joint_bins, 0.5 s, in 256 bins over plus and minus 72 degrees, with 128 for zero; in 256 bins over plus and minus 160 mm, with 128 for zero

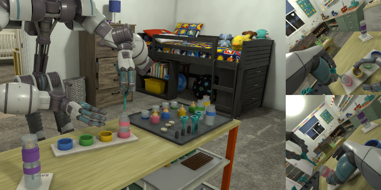R joints 40 46 -72 119 130 58 -5, 581 -44 105, 64 73 -24, 75 -66 0, 72, tips 21 12 153, 30 104 155, 6 104 154. L joints 62 32 -47 119 37 -87 32, 645 23 231, 0 0 -100, -89 45 1, 23, tips 21 -35 152, 30 -76 154, 6 -81 155. Torso joints 500. Base. Camera 1442 -705 509, -66 70 -27, 72 69 4

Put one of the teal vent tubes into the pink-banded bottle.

128 128 128 128 128 128 128 154 128 128 128 128 128 128 128 128 128 123 129 125 125 123 135 127 17 128 128 128 128 128 128 128 128 128 128 128 128 128
